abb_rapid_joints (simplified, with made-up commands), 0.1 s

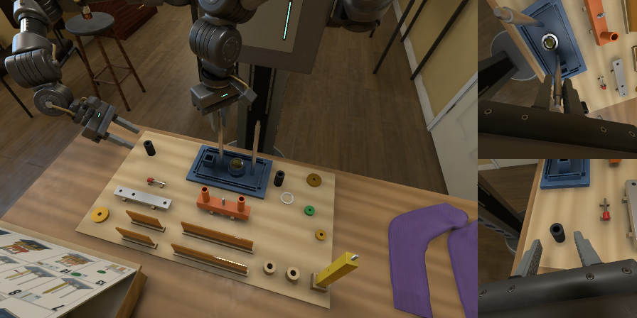R joints 88 65 -108 103 -50 39 -151, 429 -304 884, -19 72 -67, 97 26 1, 53. L joints 130 -7 -120 109 -44 28 -103, 416 -24 1007, 0 0 -100, 77 -64 0, 18. Torso joints 703. Base. Camera 829 128 1442, -59 -14 -80, -26 96 2
T_ROB_R: MoveAbsJ [88.3,64.5,-107.9,102.6,-49.5,38.7,-150.8], v10, fine, tool0;
T_ROB_R: g_MoveTo 53.3;
T_ROB_L: MoveAbsJ [130.2,-7.4,-119.8,108.5,-44.4,27.8,-103.3], v10, fine, tool0;
T_ROB_L: g_MoveTo 18.4;
Set_torso [703.3];
Set_base [0.0,0.0,0.0];

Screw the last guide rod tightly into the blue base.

T_ROB_R: MoveAbsJ [88.1,64.4,-107.9,102.4,-49.5,38.7,-150.9], v10, fine, tool0;
T_ROB_L: MoveAbsJ [128.3,-6.9,-117.4,108.0,-48.3,27.2,-71.8], v100, fine, tool0;
Set_torso [704.6];
